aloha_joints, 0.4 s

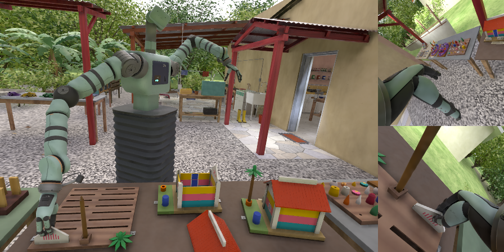R joints -28 59 -7 59 41 -16 64, 106 -729 765, 0 0 -100, 49 -87 0, 3, tips 13 30 105, 18 46 105, 4 47 105. L joints -12 135 11 114 117 -42 49, 434 353 1231, 0 0 -100, -100 0 0, 81, tips 13 10 103, 18 -89 104, 3 -90 105. Torso joints 367. Base. Camera 679 -1042 1280, -35 90 -27, 92 38 6
[-0.209, 2.352, 0.198, 1.997, 2.041, -0.736, 0.858, 1.00, 0.013, 0.010, 0.103, 0.018, -0.089, 0.104, 0.003, -0.090, 0.105, -0.494, 1.027, -0.129, 1.028, 0.716, -0.276, 1.123, 0.04, 0.013, 0.030, 0.105, 0.018, 0.046, 0.105, 0.004, 0.047, 0.105, 0.367, 0.000, 0.000, 0.000]

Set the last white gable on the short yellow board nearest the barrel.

[-0.208, 2.351, 0.198, 1.997, 2.041, -0.737, 0.858, 1.00, 0.013, 0.010, 0.103, 0.018, -0.089, 0.104, 0.003, -0.090, 0.105, -0.528, 1.037, -0.096, 1.075, 0.712, -0.304, 1.143, 0.00, 0.014, 0.042, 0.101, 0.017, 0.040, 0.103, 0.003, 0.043, 0.103, 0.367, 0.000, 0.000, 0.000]
